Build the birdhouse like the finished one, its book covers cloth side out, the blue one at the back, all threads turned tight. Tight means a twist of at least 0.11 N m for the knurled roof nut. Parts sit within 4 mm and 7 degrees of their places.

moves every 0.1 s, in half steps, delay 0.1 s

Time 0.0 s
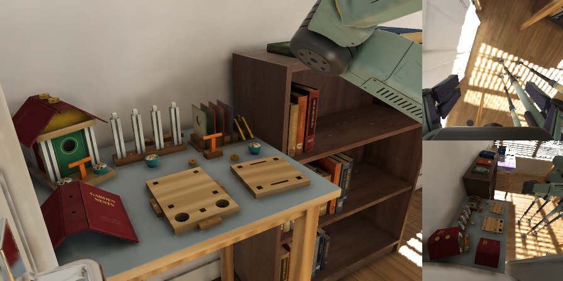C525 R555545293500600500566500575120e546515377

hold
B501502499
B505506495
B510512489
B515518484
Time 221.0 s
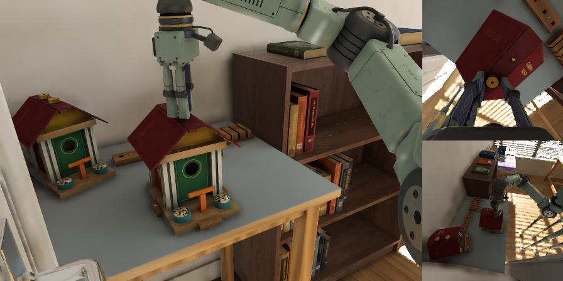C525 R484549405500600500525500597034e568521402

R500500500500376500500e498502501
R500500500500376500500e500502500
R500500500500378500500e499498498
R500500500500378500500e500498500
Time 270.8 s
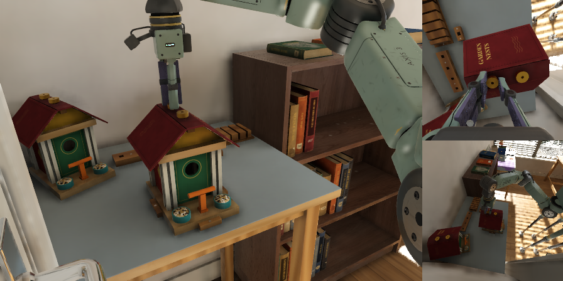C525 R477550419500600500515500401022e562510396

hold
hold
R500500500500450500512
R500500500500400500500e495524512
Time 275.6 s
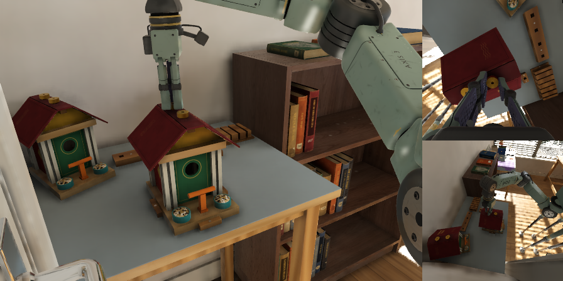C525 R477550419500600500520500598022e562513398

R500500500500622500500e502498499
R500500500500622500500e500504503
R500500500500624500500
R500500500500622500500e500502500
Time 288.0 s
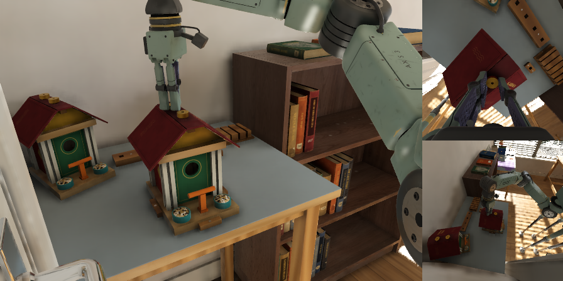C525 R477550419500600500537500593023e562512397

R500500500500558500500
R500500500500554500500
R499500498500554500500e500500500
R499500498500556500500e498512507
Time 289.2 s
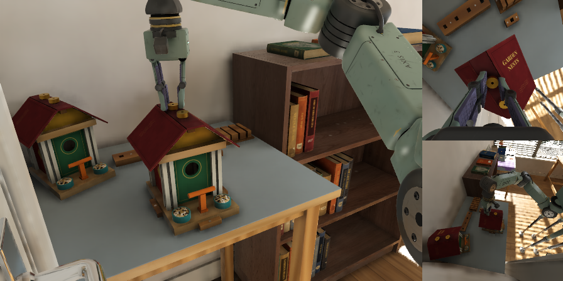C525 R477550419500600500599500487023e562512397

R500500500500554500500e500500500
R500500500500554500500e498514507
R500500500500554500500
R500500500500554500500
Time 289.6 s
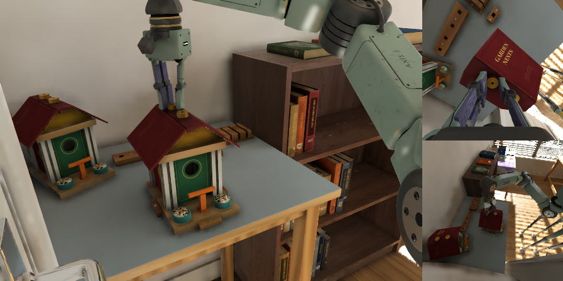C525 R477550419500600500586500449023e562513398

R500500500500554500500
R500500500500556500500
R500500500500554500500e500504503
R500500500500552500500
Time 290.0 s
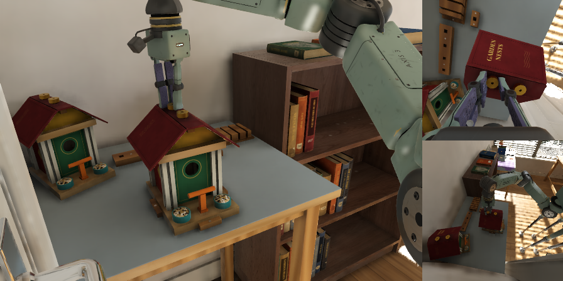C525 R477550419500600500559500419023e562513398

R500500500500540500500
R500500500500482500500e500500500
hold
hold
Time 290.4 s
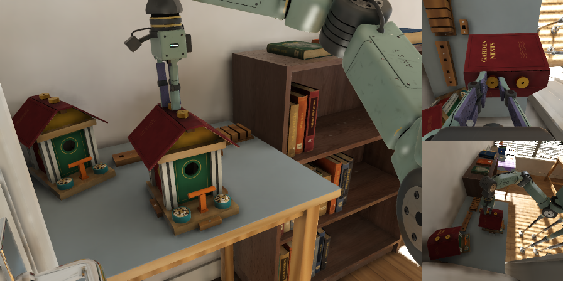C525 R477550419500600500553500415022e562513398

R500500500500500500500
hold
R500500500500504500500
R500500500500516500500
R501500502500520500500
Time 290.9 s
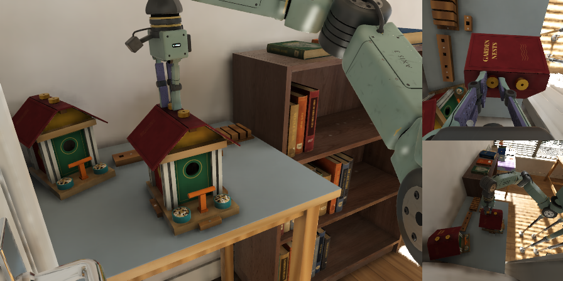C525 R477550419500600500552500415022e562513398

hold
R500500500
hold
hold
hold
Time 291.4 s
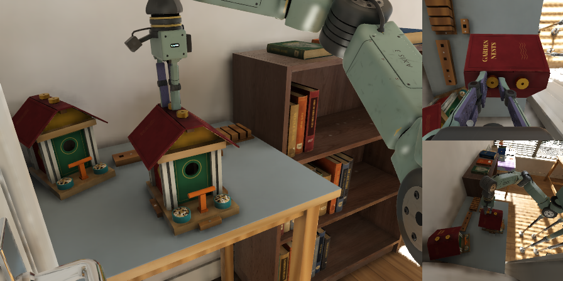C525 R477550419500600500545500411022e562512398

R500500500500508500500
R500500500500514500500
hold
hold
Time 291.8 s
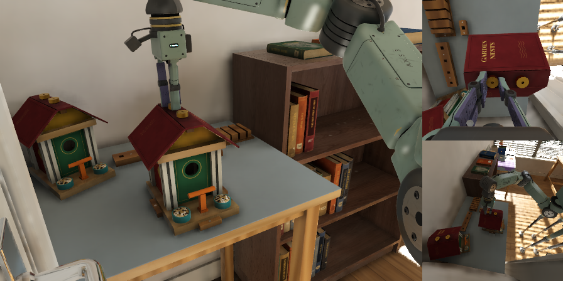C525 R477550419500600500540500408022e562512397

R500500500500502500500
hold
hold
R500500500500500500500
R499500498500498500500
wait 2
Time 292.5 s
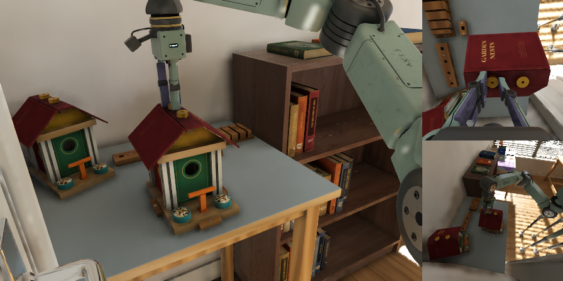C525 R477550419500600500540500409022e562512397

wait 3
R500498500500500500512
hold
R500496500
R500494500
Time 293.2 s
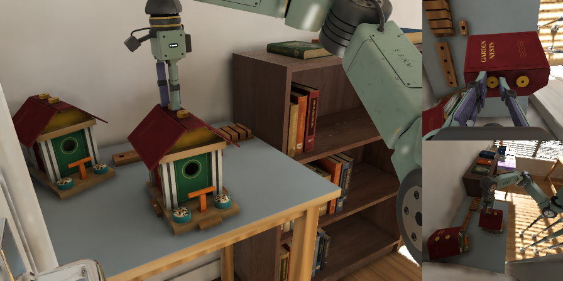C525 R477550419500600500541500409030e562512397

R500484500
R500472500
R502472499
R500478500
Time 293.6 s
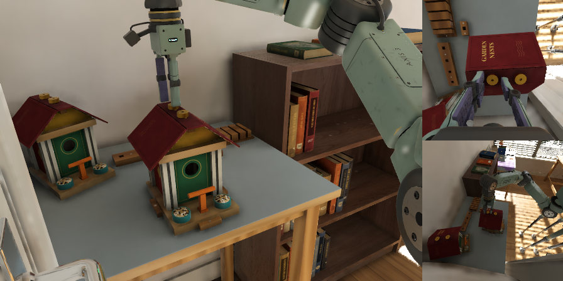C525 R477546419500600500540500409034e561510396

hold
R499496498
hold
R500500500
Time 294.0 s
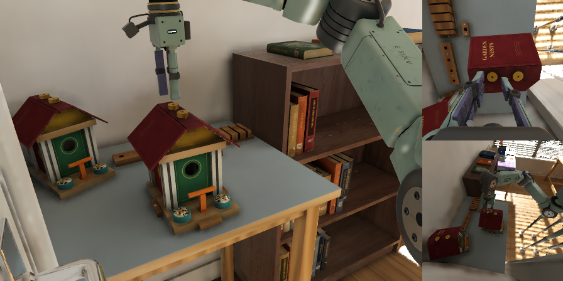C525 R477543418500600500541500409034e560510396

R506500500500500500540
R524496497500500500540e526492496
R547490493500500500540e549488495
R576484487500500500540e576486493
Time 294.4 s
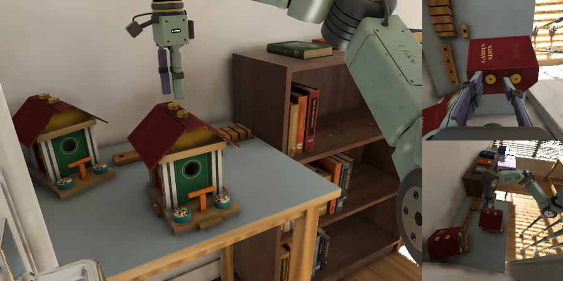C525 R482543418500600500541500409049e566509396

R596480483500500500540e593488488
R605478483497502500540e599490483
R603480485497502500540e595494478
R588482485499500498540
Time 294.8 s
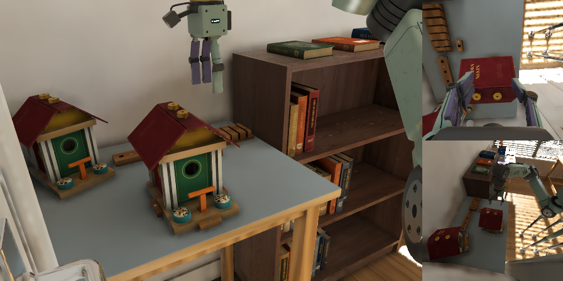C525 R503538414499600500540501408084e586506392

R569486488499500498536
R543492492
R526496496
R511498498
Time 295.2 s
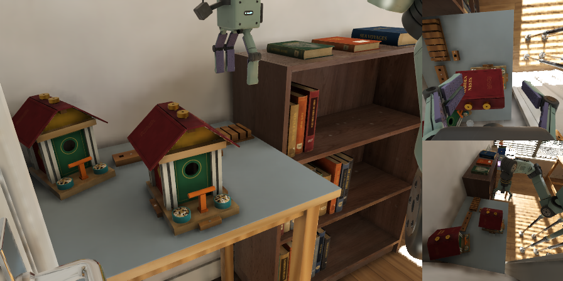C525 R514536412499600500540500408118e595507389

R504498499
hold
hold
hold
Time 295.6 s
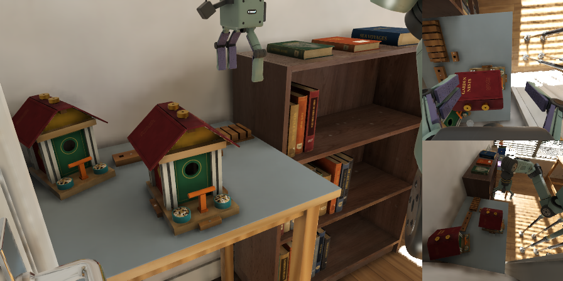C525 R514536412500600500540500408120e596507389

hold
hold
hold
hold
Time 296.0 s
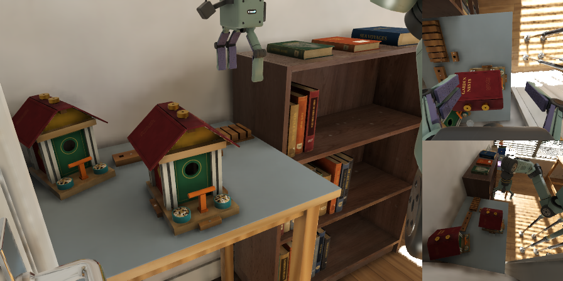C525 R514536412500600500540500408120e596507389

done
